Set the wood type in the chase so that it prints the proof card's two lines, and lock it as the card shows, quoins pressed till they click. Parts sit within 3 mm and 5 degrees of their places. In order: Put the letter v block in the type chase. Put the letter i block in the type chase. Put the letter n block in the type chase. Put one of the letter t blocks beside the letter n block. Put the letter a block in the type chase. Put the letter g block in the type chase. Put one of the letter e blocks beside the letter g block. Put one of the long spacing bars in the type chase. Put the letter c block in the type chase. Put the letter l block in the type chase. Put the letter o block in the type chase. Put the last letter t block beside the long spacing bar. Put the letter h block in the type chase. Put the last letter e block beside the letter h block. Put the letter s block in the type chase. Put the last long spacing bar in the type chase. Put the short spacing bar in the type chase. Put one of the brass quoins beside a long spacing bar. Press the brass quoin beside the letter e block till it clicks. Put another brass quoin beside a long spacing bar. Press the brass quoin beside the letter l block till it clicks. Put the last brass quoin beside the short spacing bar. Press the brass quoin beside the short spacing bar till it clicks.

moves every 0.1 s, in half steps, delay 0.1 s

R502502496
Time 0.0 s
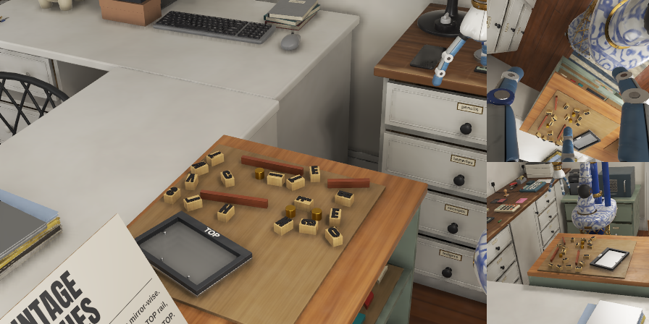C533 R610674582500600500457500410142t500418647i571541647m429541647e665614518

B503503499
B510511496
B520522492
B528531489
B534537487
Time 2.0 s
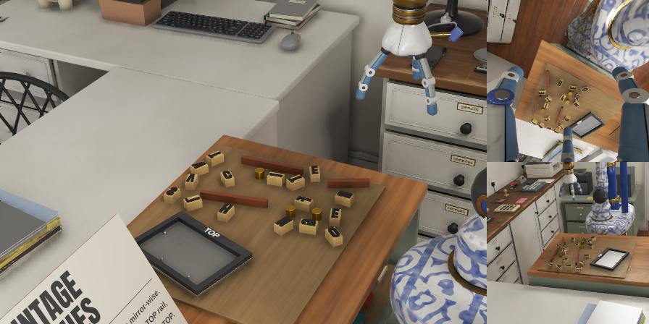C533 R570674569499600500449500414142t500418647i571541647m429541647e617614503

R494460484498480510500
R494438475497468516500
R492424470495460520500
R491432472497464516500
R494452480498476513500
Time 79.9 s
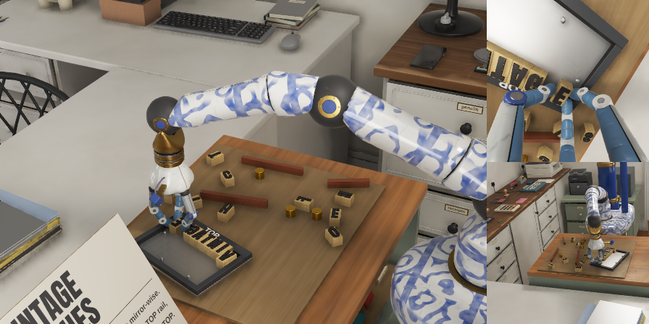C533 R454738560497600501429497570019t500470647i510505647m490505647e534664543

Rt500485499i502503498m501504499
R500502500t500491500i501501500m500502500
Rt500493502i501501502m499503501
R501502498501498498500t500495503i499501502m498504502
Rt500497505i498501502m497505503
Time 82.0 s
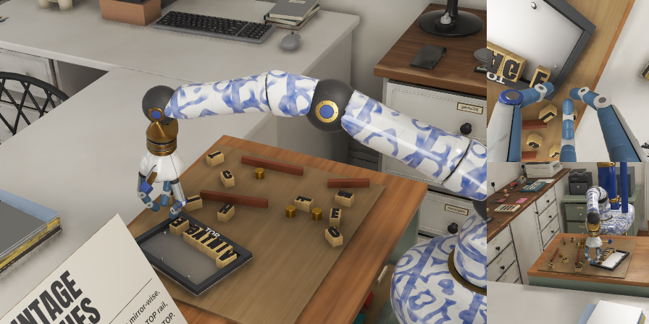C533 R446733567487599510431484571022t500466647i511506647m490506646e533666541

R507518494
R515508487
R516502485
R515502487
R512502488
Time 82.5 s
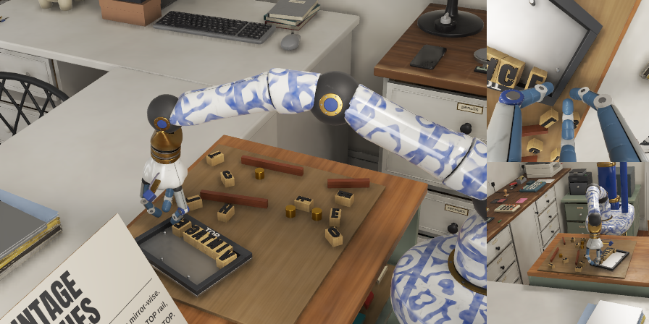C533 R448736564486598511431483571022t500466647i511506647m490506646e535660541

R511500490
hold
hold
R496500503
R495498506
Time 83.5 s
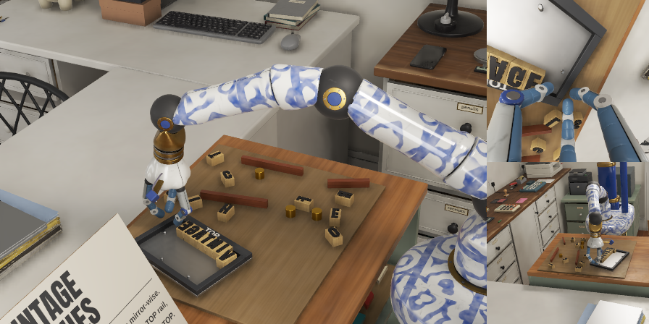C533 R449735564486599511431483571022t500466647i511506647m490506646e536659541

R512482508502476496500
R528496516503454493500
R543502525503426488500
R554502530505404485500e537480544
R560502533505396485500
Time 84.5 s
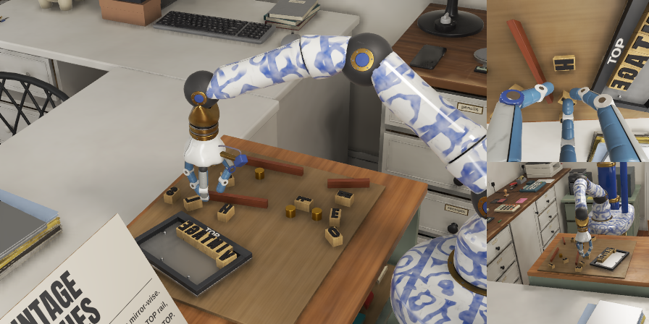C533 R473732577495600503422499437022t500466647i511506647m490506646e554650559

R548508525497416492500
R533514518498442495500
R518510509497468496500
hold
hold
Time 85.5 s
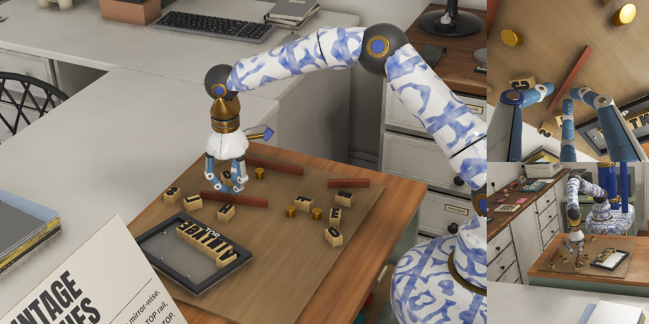C533 R483734582500600500470500405022t500466647i511506647m490506646e559650565

R503530493
R501528498
R502522505
R506514512
R505508509
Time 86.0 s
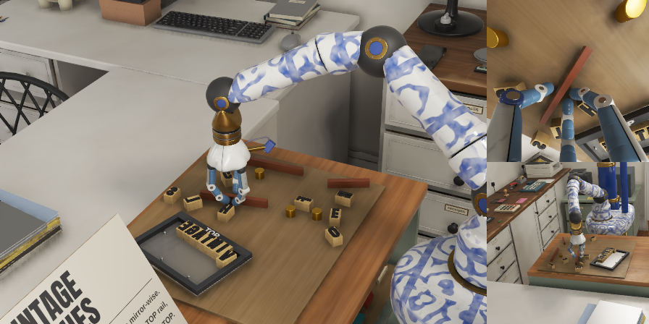C533 R483741581500600500469500405022t500466647i511506647m490506646e559652566

hold
R500502500
hold
Rt500510500
Rt500512501
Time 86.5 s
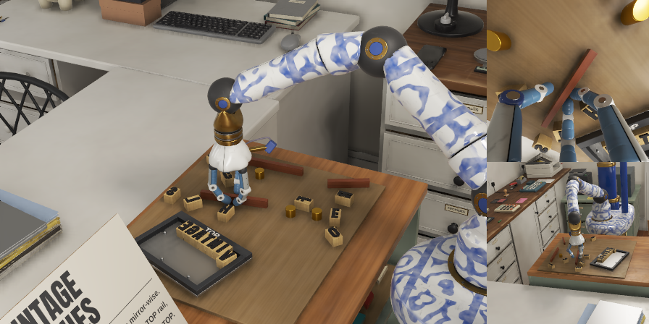C533 R484741582500600500469500405022t500467647i511506647m490506646e559652566

Rt500513500
Rt500511499
Rt500507499
Rt500506499
Rt500507499i499499499
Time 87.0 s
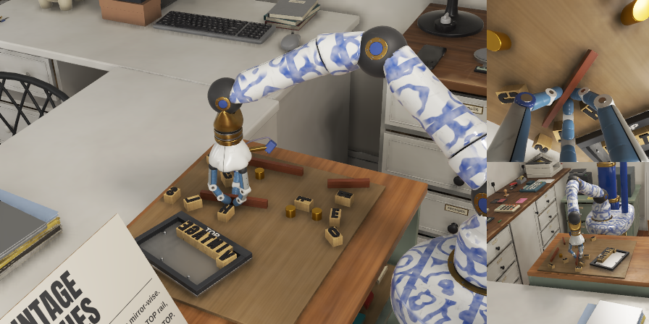C533 R484741582500600500469500405012t500482647i510507647m490507647e559652566

Rt500509498i499498498m499498500
Rt500509497i499496498m499497500
Rt500509496i499494498m499495500
Rt500508494i499492497m500493499
hold
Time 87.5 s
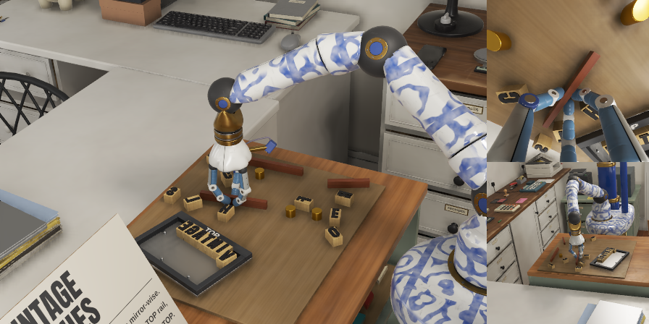C533 R484741582500600500469500405011t500485647i510508647m490508647e559652566

hold
R500490500
R500476500
R500460500
R497450496500502500500
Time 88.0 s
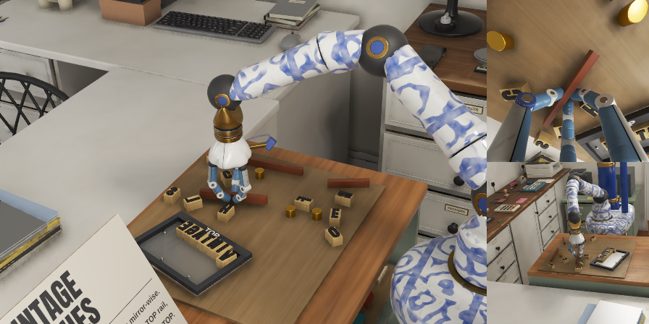C533 R484737582500600500469500405011t500484646i510506646m490506647e560650565

R489462477500506500500
R475480450501514498500
R460494421501522498500
R449500398500528500500
R445502388500530500500
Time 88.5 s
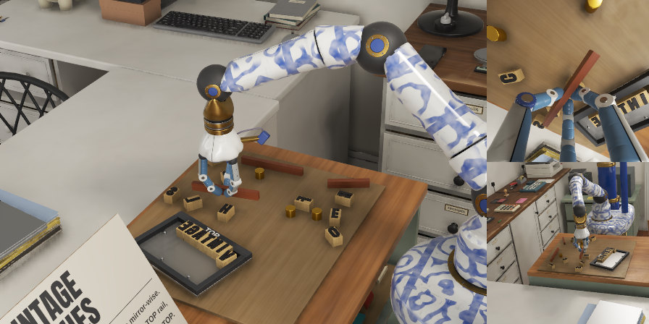C533 R477730569500600500457500410011t500484646i510506646m490506647e553647556

R445502388500532500500
R445502388499532502500
R448502391499530502500e456518448
R457508413500524500500e464522459
R469512439500516500500
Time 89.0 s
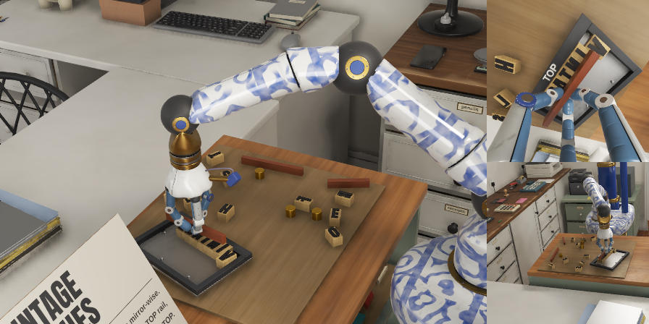C533 R463730538500600500433500426011t500484646i510506646m490506647e541652542

R484508468499508502500
R496504489
hold
hold
R504516502498498504500
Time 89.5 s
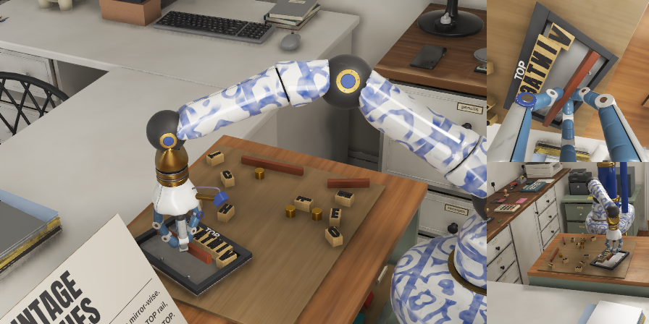C533 R460731532500600500429500430011t500484646i510506646m490506647e539653539

R508532502497496505500
R506534501
R502530501
R500524500
R500516500
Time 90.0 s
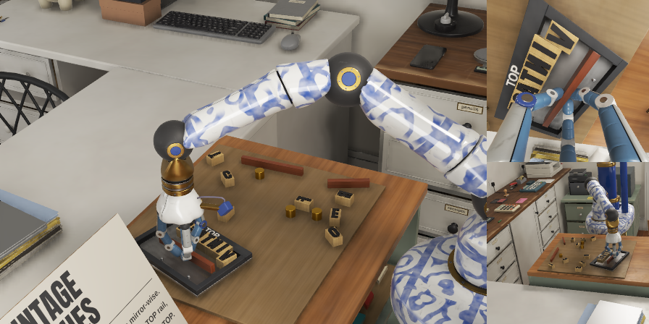C533 R460738532498600499430498429011t500484646i510506646m490506647e539654541

hold
hold
hold
Rt500488499i500499501m500499499
Rt500491497i499499502
Rt500491497i498498502
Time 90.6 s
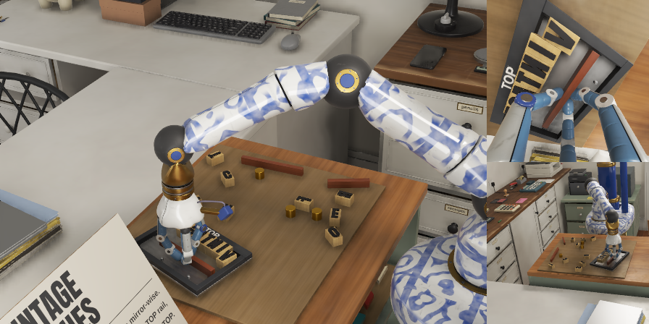C533 R460739532498600499430497429014t500478645i510505646m490505646e539654541

Rt500492500i499500501
Rt500496502i500500499m500501500
Rt500500503i501501499
Rt500502502
hold
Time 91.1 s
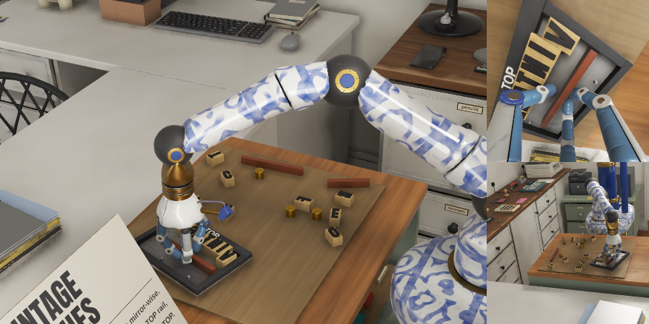C533 R460739532498600499430497429018t500471646i510505647m490506646e539654541

hold
hold
R499498497
R495492496
R497476496
R499462502500504500500
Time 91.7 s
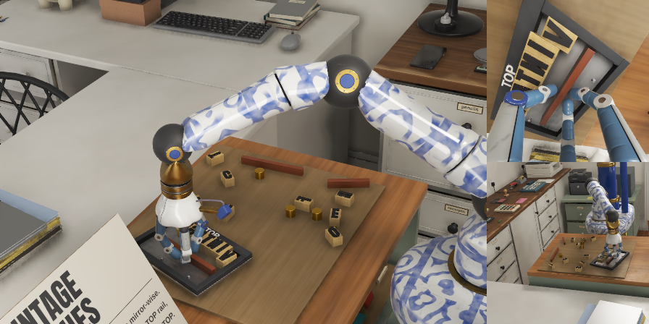C533 R460736532498600499430498429018t500472646i510506647m490506646e539653541

R506468516498522499500
R511486532498546499500
R517498552498574499500
R523502568499594497500
R527502575499602497500
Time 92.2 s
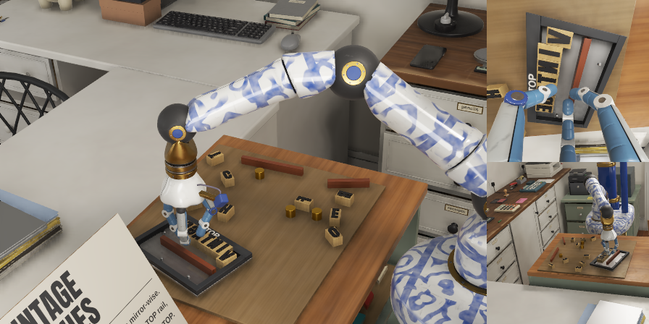C533 R464732545498600499401498484018t500472646i510506647m490506646e543649542

R527500575499602497500
R527502575499604497500
R525502574499602497500e513496515
R525502574499602497500e512498517
R527502575501604498500
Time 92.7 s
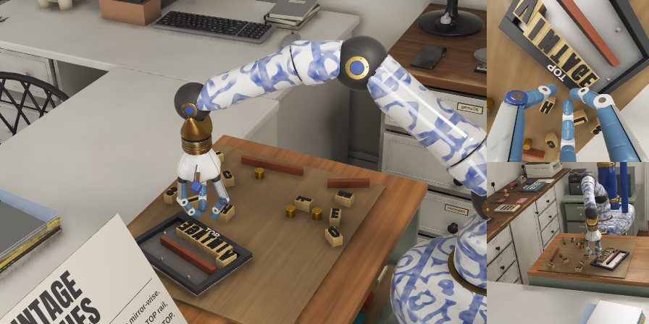C533 R470732563499600498426500567018t500472646i510506647m490506646e546647546

R525502574501604498500
R525502574501604498500
R527504575501604498500
R525502574501602498500
R526502572501602498500
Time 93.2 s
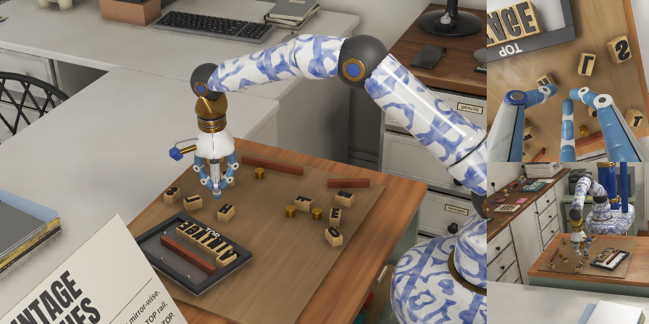C533 R477732586500600499526501597018t500472646i510506647m490506646e547649549

R526502572503604499500
R527502575503604499500
R524502571503598499500
R519508558503580499500
R514510540502558501500
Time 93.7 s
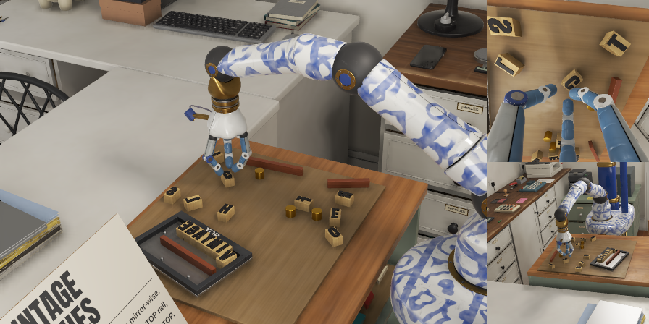C533 R483732603500600500589500546018t500472646i510506647m490506646e546655554

R508508521500532500500
hold
hold
hold
hold
hold
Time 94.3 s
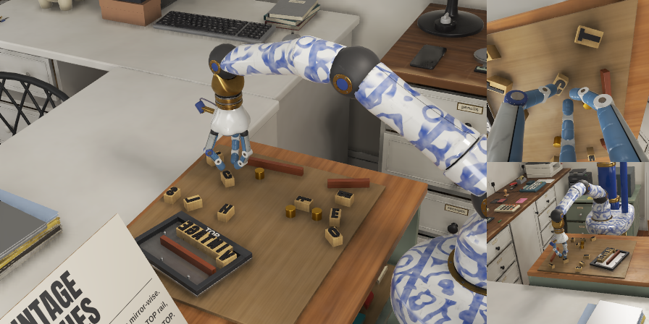C533 R484733606500600499594500533018t500472646i510506647m490506646e545657556

Rt500490500
hold
hold
Rt500498500
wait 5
R497512501500502500500
R495524502500504500500
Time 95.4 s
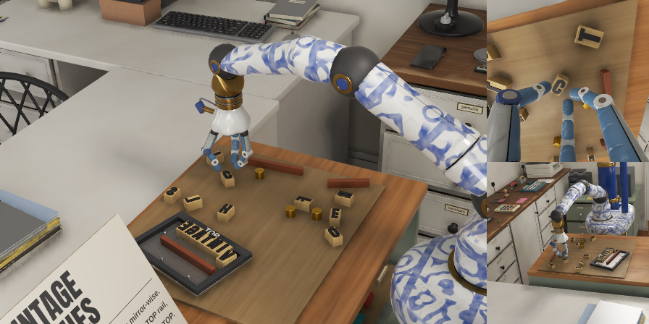C533 R484733606500600500594500533025t500462647i510506647m490506646e545657556

R495530502
R498530499
R498522499
R496514498
R496508498
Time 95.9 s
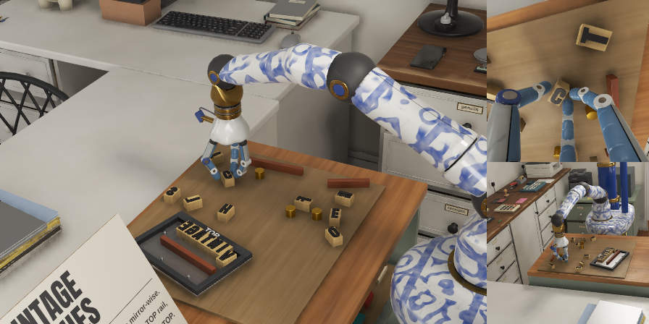C533 R483740606500600499595500532025t500462647i510506647m490506646e544660556

hold
hold
Rt500509500
hold
hold
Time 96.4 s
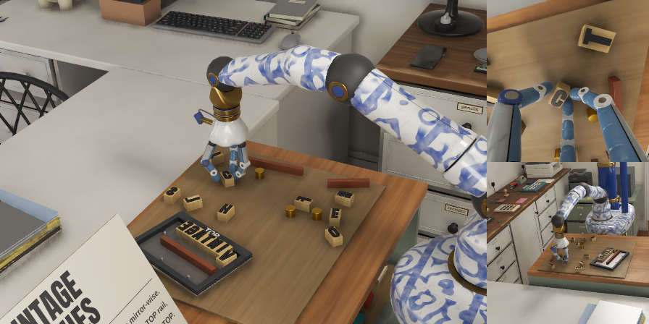C533 R482740606500600499595500532020t500469647i510506647m490506646e544660556

Rt500503500
Rt500504500m500499501
Rt500506499i500499499
Rt500506499m500498502
Rt500506498i499498499m500497501
Rt500506497i499497499m501496499
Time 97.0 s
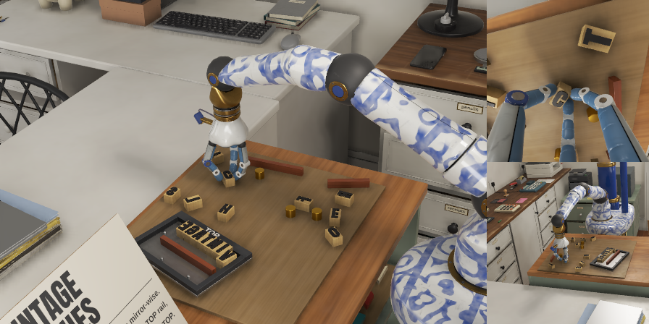C533 R482740606500600499595500532019t500472647i510507647m489507648e544660556

Rt500505497i499496499m501495497
Rt500504497i499494499m499496497
hold
R500500500
R500490500
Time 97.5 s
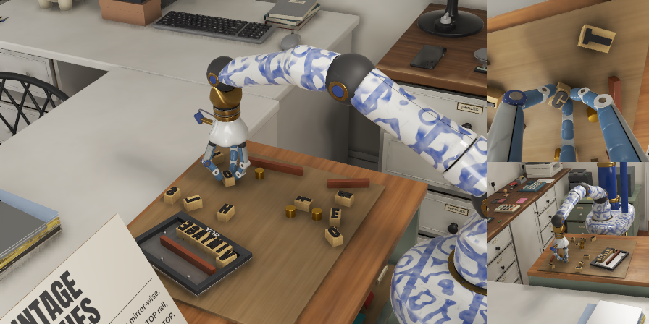C533 R482740606500600499595500532019t500471646i510505647m489506646e544660556

R500478500
R500466500
R500460496500498500500
R491468476500482500500
R480480449500462500500
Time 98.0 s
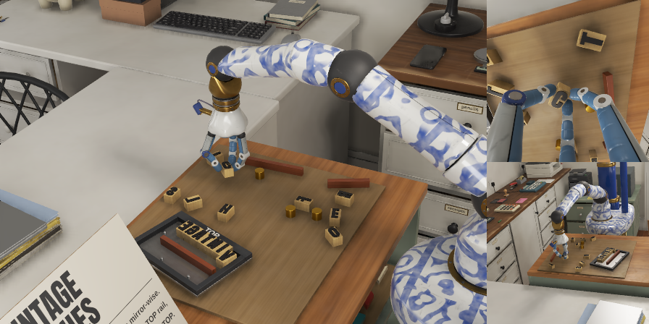C533 R482732605500600500594500534019t500471646i510505647m489506646e545657554

R468492418500438500500e501470470
R460500397500420500500
R454500387500414500500
R455500386498412499500
R456502386498412499500
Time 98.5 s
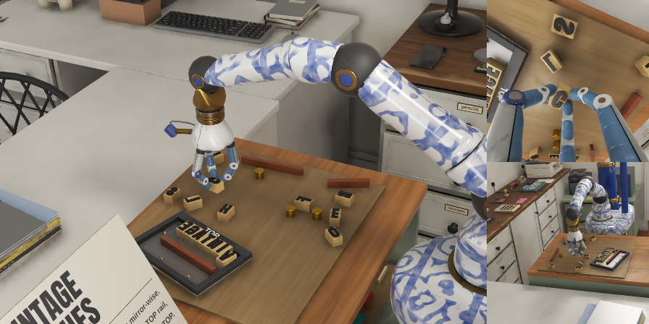C533 R472730579500600500552500586019t500471646i510505647m489506646e543650544

R456502386498414499500
R455502386498414499500
R455504386498412499500
R455502386498412499500
R457502391498416499500
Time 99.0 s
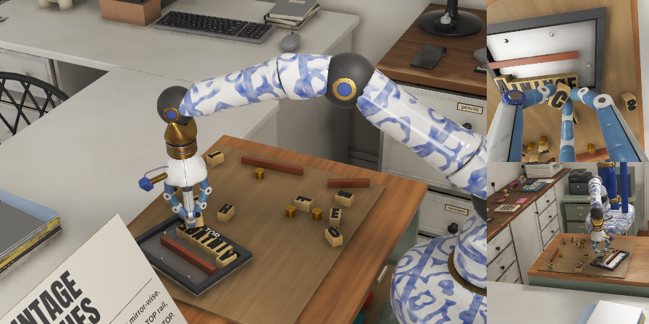C533 R459730544501600500462500593019t500471646i510505647m489506646e537652533

R465508410498432499500
R475512435499452502500
R487508467499474502500
hold
hold
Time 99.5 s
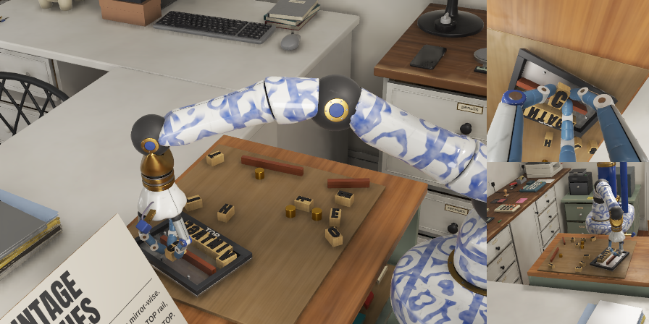C533 R453731529501600501429500571019t500471646i510505647m489505646e533657527

hold
hold
hold
R505512498
R509522495
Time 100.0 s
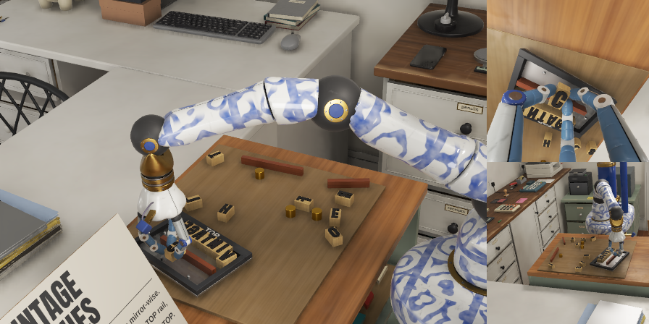C533 R454732529501600500429500571019t500471646i510505647m489505646e533656527

R507522499
R504516502
R504508502
R504506502
R504512502
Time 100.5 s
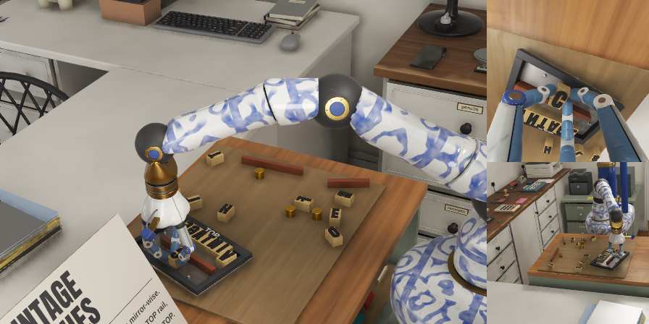C533 R455736529501600500430500571019t500471646i510505647m489505646e534656528

R503516504
R510512507
R520508509
R522504510
R520502509
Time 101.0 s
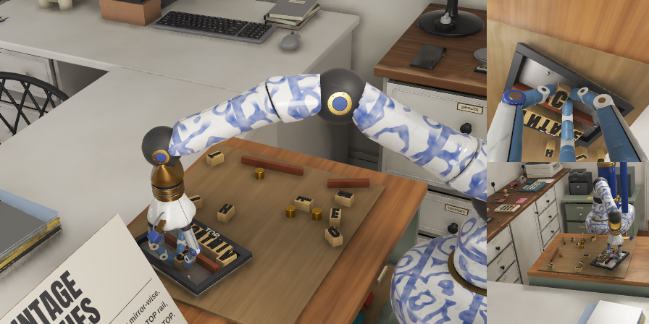C533 R459738531501600500430500571019t500471646i510505647m489505646e536653529

R516502508
R514500507
R513502506499500497500
R508502506
R505502504
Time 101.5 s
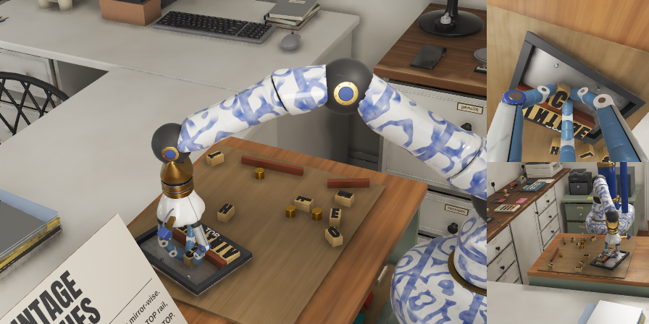C533 R462738533501600500430501571019t500471646i510505647m489506646e538650531

R503500499
R504502486
R508502477e508488497
R514502476
R518502482500500500500
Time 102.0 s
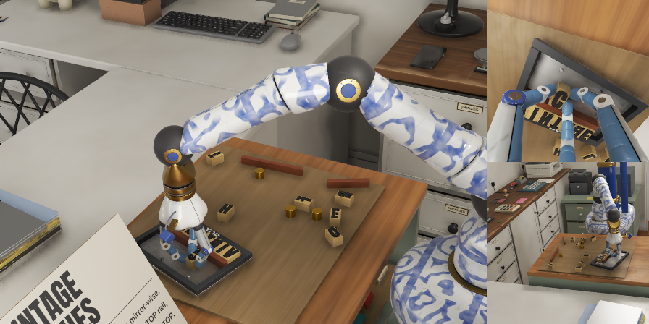C533 R464738529502600500430501571019t500471646i510505647m489506646e539648530

R511504490
R504508495
hold
R500504500
hold
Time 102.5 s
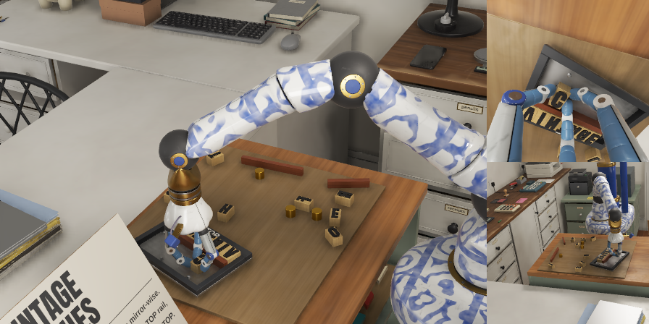C533 R466739528501600500430501571019t500471646i510505647m489505646e540647529

hold
Rt500491500i501501500m502501501
Rt500486500i501502501m504501502
Rt500484499i502503500m505502501
Rt500496500i501501500m501500500
Rt500504501i500499500m499499499
Rm498499499
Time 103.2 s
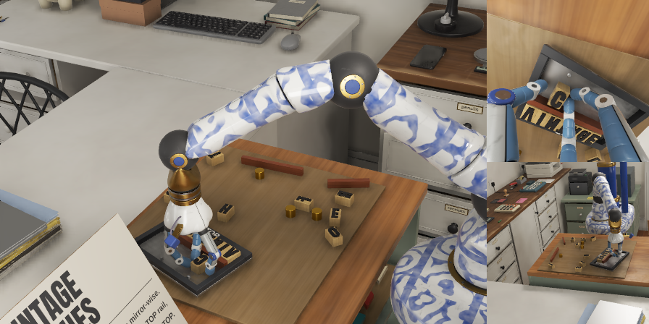C533 R466739528501600500430501571028t500457645i511507647m492507647e540647530

hold
Rm499500500
hold
hold
R498500504490500484500
R497496505479500470500
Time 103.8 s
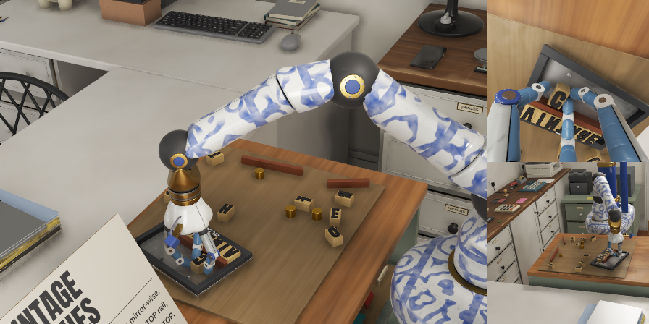C533 R466738528506600497430506571025t500462646i511506647m490506647e538650530

R496498505476500467500
R503498499479498470500
R518500486486498482500
R533502478
R532500480
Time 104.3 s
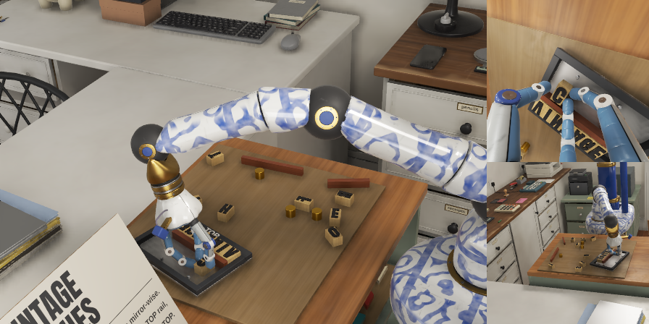C533 R469738526526595483433531567025t500462646i510506647m490506647e532661533

R519502487501500498500
R507502494
hold
R497498501i500498499m499499500
R494498504i499497499m498499500
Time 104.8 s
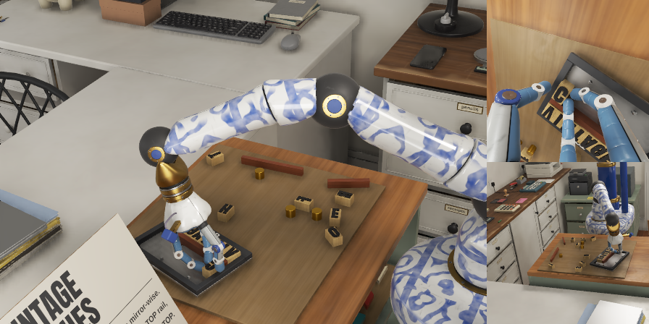C533 R472737524527595483433531568025t500462646i510506647m490506647e533659533

Rm499499500
R499500502i499500500
Ri500501500m501500500
hold
R500500500501500503500
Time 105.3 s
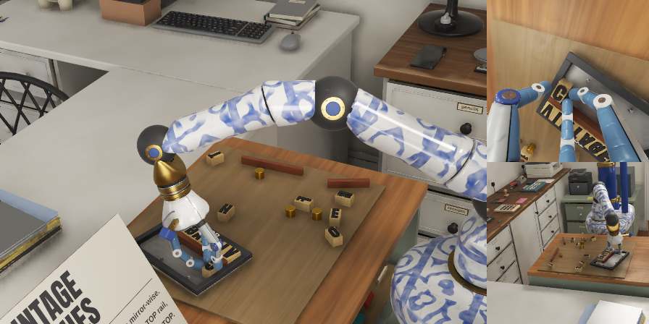C533 R471737525527595483433531567024t500462646i510505646m490505647e533659533

R500486500507500508500
R500474504514500513500
R498476523513504510500
R491486547508510506500
R484496576507514508500
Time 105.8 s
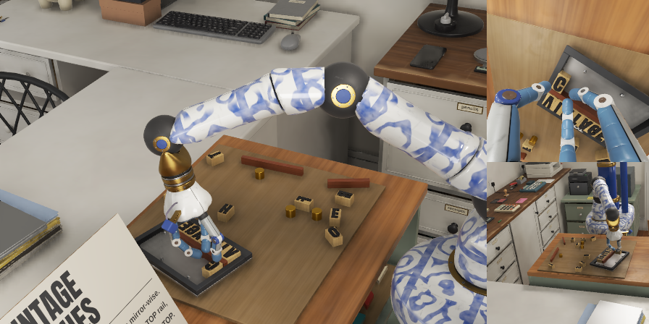C533 R470732530519598491434520572024t500462646i510505646m490505647e537653532

R482500598511516510500
R483502605513518510500
R481504606512518512500
R480502608510518511500
R482502609510520511500
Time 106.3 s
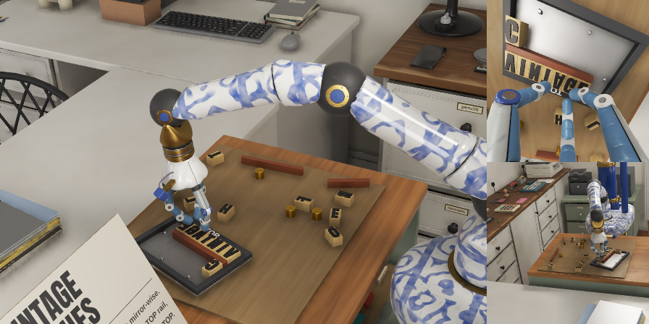C533 R464731559508600498446506584024t500462646i510505646m490505647e536658541

R481502606511520514500
R481502602511518514500
R485508584508514511500
R490512559506510507500
R494508532505506504500
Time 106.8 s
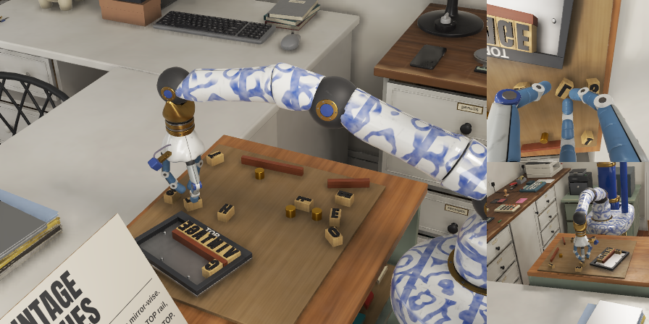C533 R459732583499600504459496591024t500462646i510505646m490505647e535670549

hold
hold
hold
R502514496
R503526495
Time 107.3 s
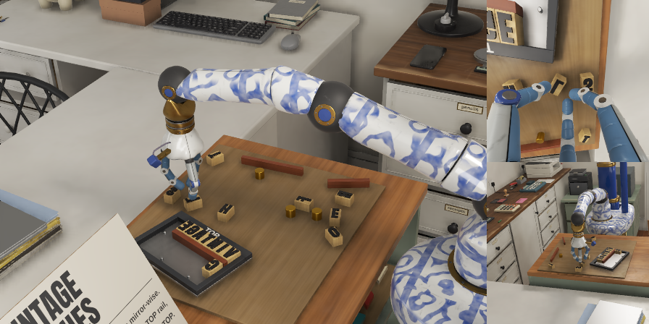C533 R458735584498600505460494591024t500462646i510505646m490505647e535670549

R502530496
R501530498
R502522496
R502514496
R502508496
